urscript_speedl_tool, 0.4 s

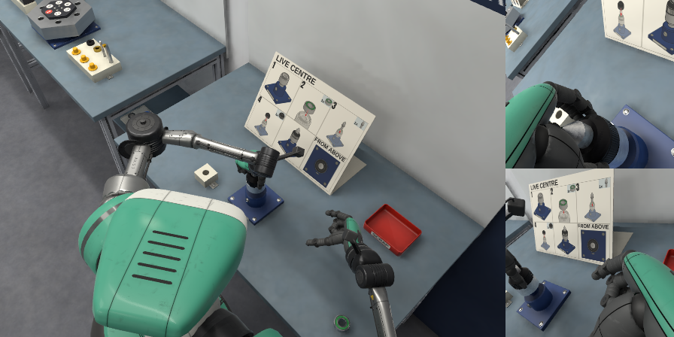R 172 969 572, -69 57 44, 54 1 84, 62, tips 15 -6 124, 15 99 125, 6 44 75, -10 40 66, -21 39 59. L 7 1039 789, 0 100 0, 39 0 -92, 50, tips 13 -13 124, 23 -78 125, 5 -78 125, -10 -43 56, -22 -42 51. Base. Camera 1170, 0 78 62, 100 0 0

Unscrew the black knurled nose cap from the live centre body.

speedl(in_tool([0.000, 0.000, 0.000, 0.00, 0.00, 0.00]), a=5) # right
rq_move(88) # right
set_thumb([0.000, 0.000, 0.000]) # right
set_index([0.000, 0.000, 0.000]) # right
set_middle([0.000, 0.000, 0.000]) # right
set_ring([0.000, 0.000, 0.000]) # right
set_little([0.000, 0.000, 0.000]) # right
speedl(in_tool([0.001, 0.000, -0.004, 0.01, 0.01, -0.76]), a=5) # left
rq_move(163) # left
set_thumb([0.004, -0.010, -0.006]) # left
set_index([0.001, 0.005, -0.001]) # left
set_middle([0.000, 0.002, 0.000]) # left
set_ring([0.000, 0.000, 0.000]) # left
set_little([0.000, 0.000, 0.000]) # left
set_base([0.000, 0.000, 0.000])
